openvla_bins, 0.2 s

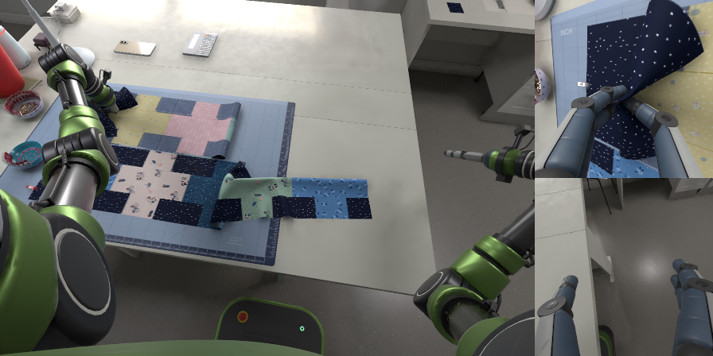R 561 -49 730, 18 -12 98, 96 22 -15, 126, tips 0 -75 146, 12 74 147, -12 74 147. L -548 -230 929, -40 16 90, 88 36 32, 0, tips 0 4 145, 12 -5 147, -12 -5 147. Camera 729, 0 -50 -87

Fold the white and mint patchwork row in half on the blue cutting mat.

128 128 128 128 128 128 255 128 128 128 128 128 128 128 128 128 128 127 127 128 128 128 0 128 135 133 128 122 132 128 122 132
